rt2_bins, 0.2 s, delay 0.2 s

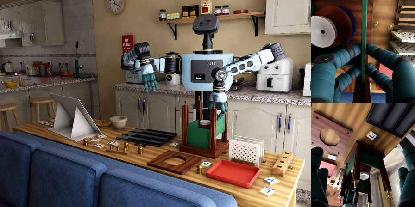R 409 -275 340, -3 21 -98, -99 -16 0, 112, tips 19 -66 131, 19 66 131, -19 66 131, -19 -66 131. L 420 80 200, -5 -2 -100, 35 94 -3, 0, tips 18 9 130, 19 -8 131, -19 -8 131, -19 8 130. Base. Camera 1811 119 556, -95 -25 -20, -25 97 -2

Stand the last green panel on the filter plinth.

0 128 128 128 128 128 128 0 128 128 128 128 128 128 128 128 128 128 128 128 128 128 117 128 128 129 255 128 128 128 128 128 128 128 128 128 128 128 128 128 128 128
